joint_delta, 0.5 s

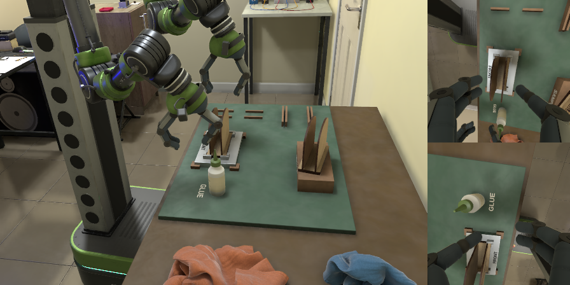R joints 38 9 112 32 -95 136, 471 -456 121, 0 1 -100, -96 -28 0, 51, tips 0 -34 131, 12 33 132, -12 33 132. L joints -51 44 70 -26 -93 -130, 506 -263 189, -13 -2 -99, 99 7 -13, 56, tips 0 38 145, 12 -36 147, -12 -36 147. Torso joints 641. Base. Camera 737 -1186 561, -24 84 -49, 97 25 -5

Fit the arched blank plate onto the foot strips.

R500500499500500499500t500500500i500500501m500500500 L517453655500407437513t500506500i500493500m500493500 B500500500
